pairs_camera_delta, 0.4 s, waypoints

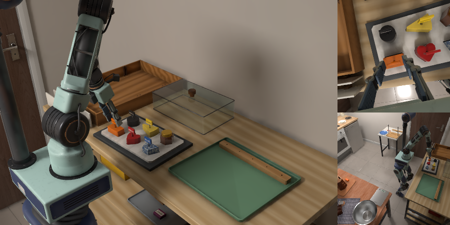R -224 26 1722, 26 71 65, 70 32 -64, 50. Base. Camera 947, -5 -87 -49

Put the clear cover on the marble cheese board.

position x=-1 y=-15 z=-8 | base forward=+0 left=+0 turn_left=+0.0
